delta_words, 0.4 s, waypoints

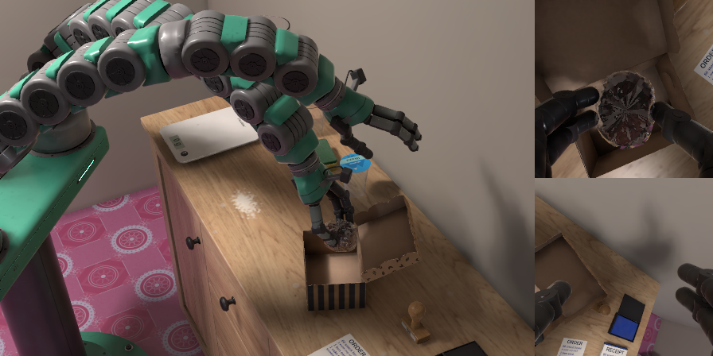R 164 892 1192, 66 75 3, 67 -57 -47, 93, tips 0 -56 146, 12 54 147, -12 54 147. L 74 1095 1202, 38 91 -17, -41 0 -91, 45, tips 0 32 146, 12 -29 147, -12 -30 147. Camera 1234, -4 62 78, 100 6 0

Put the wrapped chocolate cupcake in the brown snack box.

R right 0 open 1t500500500i500500500 L left 5 down 10 near 26 cw 1 close 12t500498500i500502500m500502500
